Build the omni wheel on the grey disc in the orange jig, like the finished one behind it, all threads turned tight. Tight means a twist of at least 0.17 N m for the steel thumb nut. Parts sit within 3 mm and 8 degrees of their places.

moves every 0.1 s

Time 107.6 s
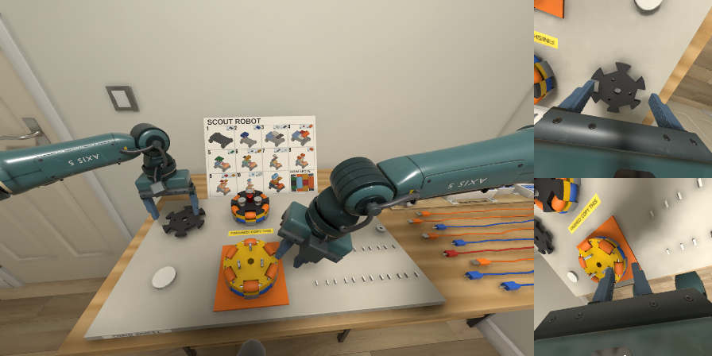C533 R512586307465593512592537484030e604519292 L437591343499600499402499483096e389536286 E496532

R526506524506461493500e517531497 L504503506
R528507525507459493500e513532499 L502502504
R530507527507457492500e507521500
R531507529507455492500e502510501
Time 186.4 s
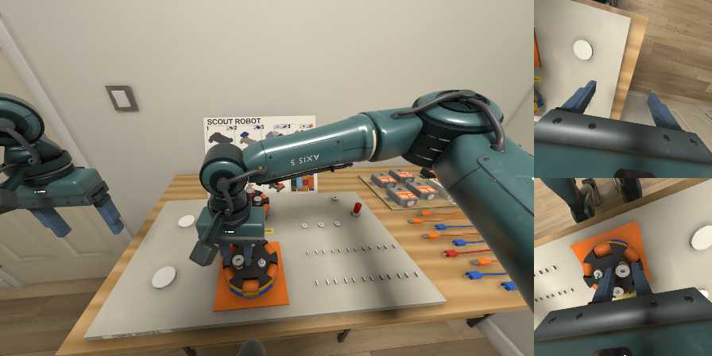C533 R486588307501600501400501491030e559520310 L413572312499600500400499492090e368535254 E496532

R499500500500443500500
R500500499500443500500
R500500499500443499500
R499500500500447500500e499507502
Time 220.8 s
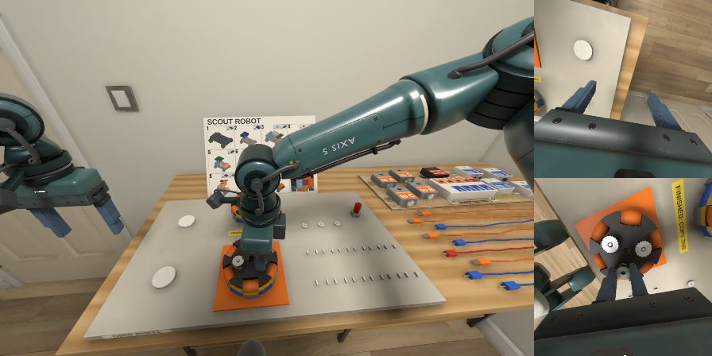C533 R498588307501600500519500598022e564502301 L413572312499600500400499492090e368535254 E496532

R500501500500555500500
R500501500500555500500
R500501500500555500500e487482487
R500501500500555500500
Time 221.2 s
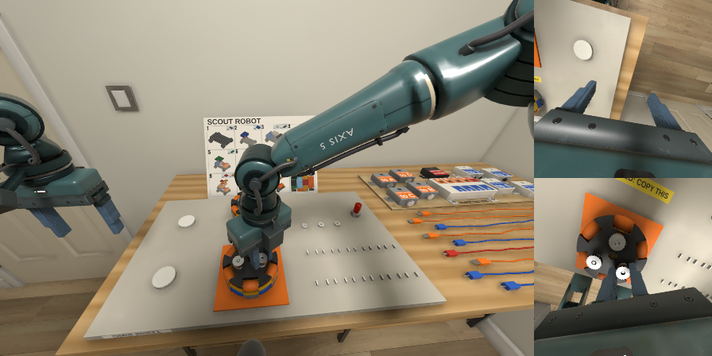C533 R498588307501600500585499552022e561495296 L413572312499600500400499492090e368535254 E496532

R500501500500555499500
R500501500500555499500
R500501500500555499500
R500501500500554499500
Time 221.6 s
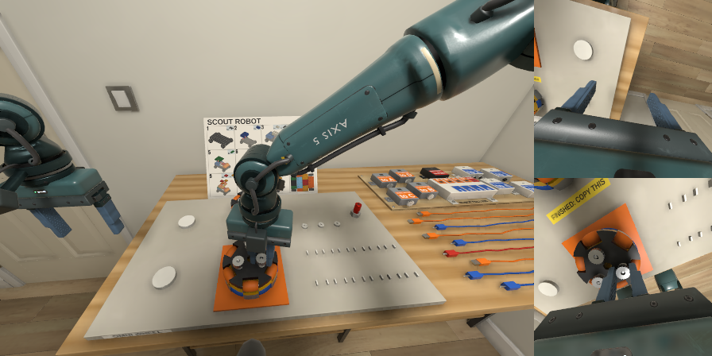C533 R498588307501600500596499472022e554488290 L413572312499600500400499492090e368535254 E496532

R500501500500549499500
R500501500500542499500
R500501500501530499500
R500501500500518499500
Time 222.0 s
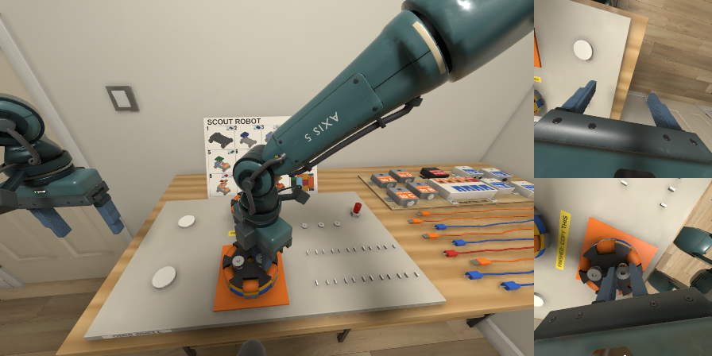C533 R498588307501600500565499424022e548484284 L413572312499600500400499492090e368535254 E496532

R500501500500508500500
hold
R500501500500500500500
hold
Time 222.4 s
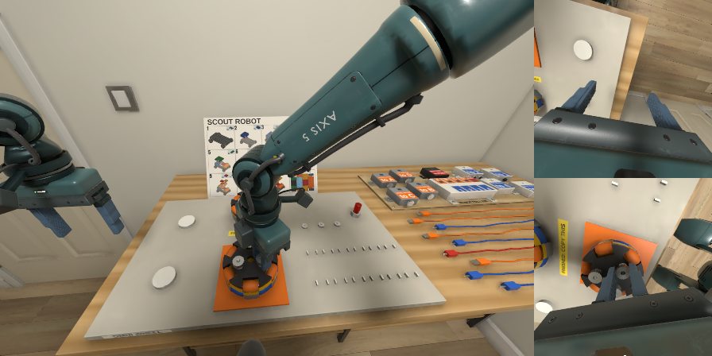C533 R498588307501600500555499417022e547483283 L413572312499600500400499492090e368535254 E496532

R500501500500497500510
R500501500500487500508
R500501500500473500500
R500500500500458500500
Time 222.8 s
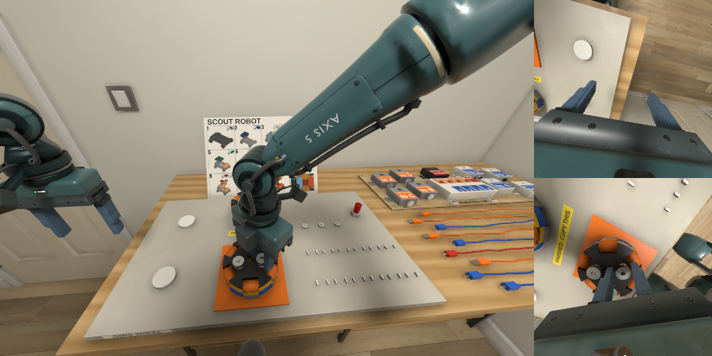C533 R498589307501600500577499436030e549484285 L413572312499600500400499492090e368535254 E496532

R500500500500448500500
R500499501500444500500
R500499500500443500500
R499500500500442500500e515517515
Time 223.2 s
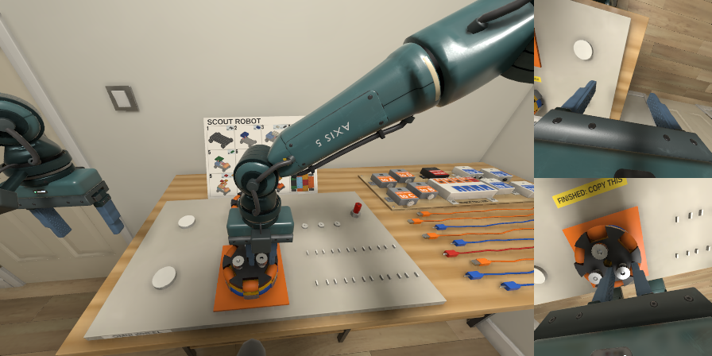C533 R498588307501600500599499515030e557491293 L413572312499600500400499492090e368535254 E496532

R499500500499443500500
R499500500499443500500
R500500501500443500500e511516512
R500500500500443500500
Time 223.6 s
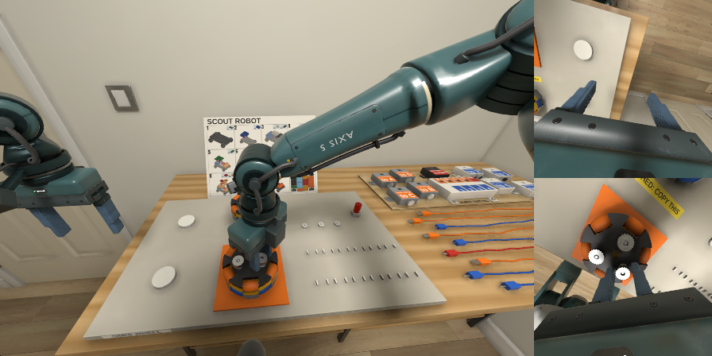C533 R498588307502600500562499579030e563499299 L413572312499600500400499492090e368535254 E496532

R500500499500443500500
R500500500500442500500e508516510
R500500500500442500500
R500500500499443500500e506515508
